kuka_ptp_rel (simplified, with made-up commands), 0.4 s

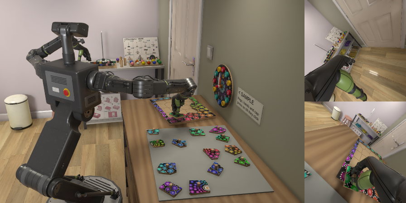R joints 62 114 -74 94 137 -68 -77, 270 -540 80, -1 1 -100, 67 74 0, 7, tips 15 36 124, 23 57 125, 6 59 125, -10 41 60, -22 40 54. L joints 88 67 -53 125 79 -99 53, 412 269 235, 0 0 -100, -100 0 0, 96, tips 15 12 123, 21 -106 124, 4 -106 125, -13 -107 122, -28 -104 102. Torso joints 365. Base. Camera -999 -1102 748, 80 45 -40, 49 -87 0

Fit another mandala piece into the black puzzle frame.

R: PTP_REL {A1 -3.51, A2 -16.25, A3 12.21, A4 -5.55, A5 -13.82, A6 3.45, A7 21.59}
R: GRIP(0.0)
